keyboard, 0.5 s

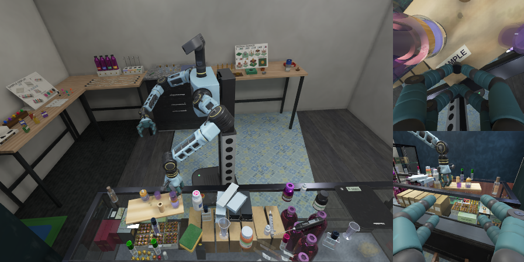R -385 743 1037, 27 10 -96, -96 -2 -27, 67, tips 19 -42 131, 19 41 131, -19 41 131, -19 -41 131. L -180 857 650, 0 100 0, -87 0 50, 9, tips 18 10 130, 19 -15 130, -19 -4 131, -19 6 130. Base. Camera 1786, -5 59 81, 100 8 0

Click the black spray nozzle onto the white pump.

R> x1 L> a8 r59 x9
